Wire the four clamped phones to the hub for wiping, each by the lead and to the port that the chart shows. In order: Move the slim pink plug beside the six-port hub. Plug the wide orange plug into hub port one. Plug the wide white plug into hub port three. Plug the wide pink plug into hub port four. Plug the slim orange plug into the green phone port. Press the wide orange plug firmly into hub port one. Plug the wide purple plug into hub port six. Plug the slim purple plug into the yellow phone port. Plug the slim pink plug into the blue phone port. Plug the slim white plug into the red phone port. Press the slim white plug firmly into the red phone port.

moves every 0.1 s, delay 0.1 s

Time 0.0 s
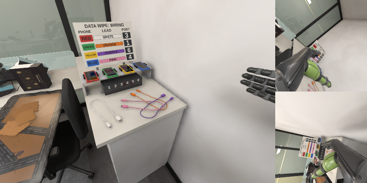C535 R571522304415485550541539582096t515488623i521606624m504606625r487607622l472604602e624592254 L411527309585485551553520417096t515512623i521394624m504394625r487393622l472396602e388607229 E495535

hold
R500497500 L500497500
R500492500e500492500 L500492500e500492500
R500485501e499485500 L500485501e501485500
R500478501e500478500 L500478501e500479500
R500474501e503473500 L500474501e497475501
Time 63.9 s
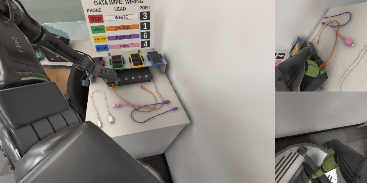C550 R550752200462581544571556457096t515488623i521606624m504606625r487607622l472604602e541626184 L462624370501598522400503494004t516466624i516439626m507454563r490457556l478458550e419515325 E537550

L499499504
hold
L499500504
hold
L499500504
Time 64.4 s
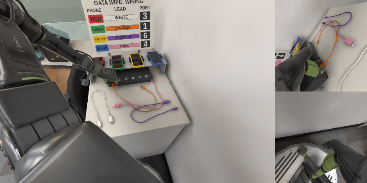C550 R550752200462581544571556457096t515488623i521606624m504606625r487607622l472604602e541626185 L462624370501598522400503494003t517465624i516439626m507454563r490457556l478458550e419515325 E537550

hold
L498500504
hold
hold
Lt502465483
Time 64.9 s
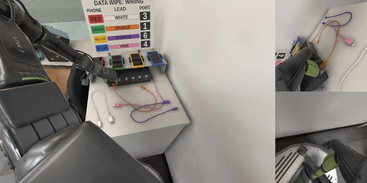C550 R550752200462581544571556457096t515488623i521606624m504606625r487607622l472604602e541626185 L462624371502598522400503494003t517465624i516439626m507454563r490457556l478458550e419515325 E537550

hold
L498501504
L497501505
hold
hold
L496501505
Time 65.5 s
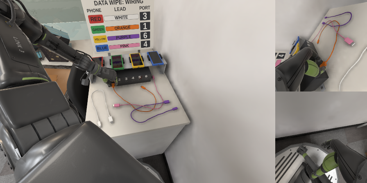C550 R550753200462581544571556457096t515488623i521606624m504606625r487607622l472604602e541626185 L462624371502598522400503494003t517465624i516439626m507454563r490457556l478458550e419515326 E537550

L496501506
hold
L497501507
hold
L496501507t500466483i507537480
L496501508
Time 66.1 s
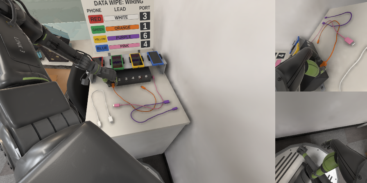C550 R550753201462581544571556457096t515488623i521606624m504606625r487607622l472604602e541626185 L462624371502598522400503495003t518465624i516439626m507454563r490457556l478458550e419516326 E537550

L496501508
hold
L496501509
hold
L495501509
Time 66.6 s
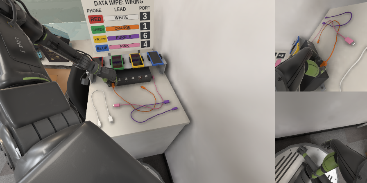C550 R550753201462581544571556457096t515488623i521606624m504606625r487607622l472604602e541626185 L461624372502598521400503495003t518465624i516439626m507454563r490457556l478458550e419516326 E537550

L496501509
L496501509
L496501509
L496501509
L496501510
